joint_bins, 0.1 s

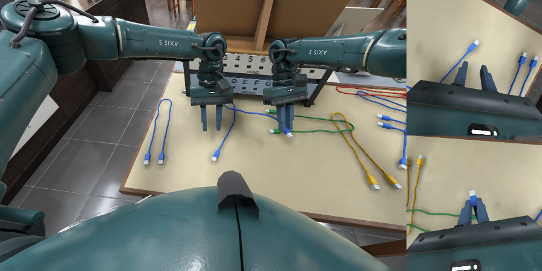R joints 97 14 -125 57 -57 102 12, 479 -185 70, -53 -24 -81, -40 91 0, 13. L joints 95 15 -109 75 -58 83 66, 444 34 76, -39 -9 -92, -22 98 -1, 29. Torso joints 346. Base. Head 8 52. Camera 103 10 466, 61 9 -79, 14 -99 0

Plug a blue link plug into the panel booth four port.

128 128 128 128 128 128 128 1 129 120 129 129 125 133 115 67 128 128 128 128 128 128
